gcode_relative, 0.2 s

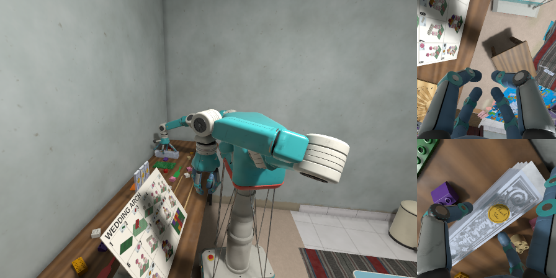R 516 -619 48, 1 0 -100, -25 -97 -1, 54, tips 0 -34 123, 95 0 110, 0 33 123, -96 0 108. L 285 411 360, 0 0 -100, -62 -78 0, 23, tips 0 18 123, 18 0 123, 0 -18 123, -18 0 123. Base. Camera 348 931 710, -12 -93 -33, -99 12 3

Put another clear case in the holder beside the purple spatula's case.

T1 G91 G1 X0.0 Y0.0 Z0.0 A0.0 B0.0 C0.0 S48.7
T1 M100 (thumb) 0.0 5.2 -0.1
T1 M100 (middle) 0.0 -5.0 0.4
T2 G91 G1 X0.0 Y0.0 Z0.0 A0.0 B0.0 C0.0 S23.0
